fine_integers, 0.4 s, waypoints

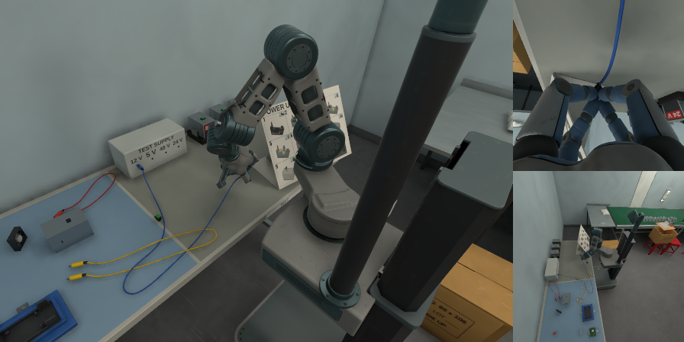R 414 -16 100, 19 -55 -81, 85 -32 42, 7, tips 0 -16 154, 13 0 154, 0 10 152, -9 0 151. Base. Camera -137 555 735, 51 -59 -63, -73 -68 5
41428,-1645,10035,21481,13279,-1822,700,0,-1563,15420,1330,0,15411,0,1036,15207,-852,0,15126,0,0,0

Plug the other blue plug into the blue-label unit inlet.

41420,-1652,10034,21484,13274,-1824,0,0,-693,14981,-198,0,14494,0,-59,14544,62,0,14557,3332,0,2
